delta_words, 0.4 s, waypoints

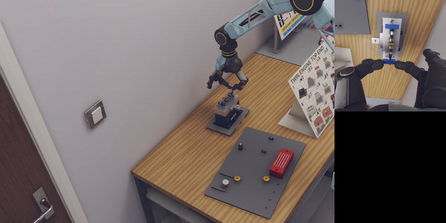R 116 1252 1592, 0 100 0, -83 0 56, 26, tips 0 -28 158, 30 95 176, 0 21 160, -30 95 176. Camera 1424, -9 65 76, 99 14 0

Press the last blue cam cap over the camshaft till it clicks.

R left 1 down 5 away 2 tipaway 0 close 15t500504498i500500500m500490495r500500500
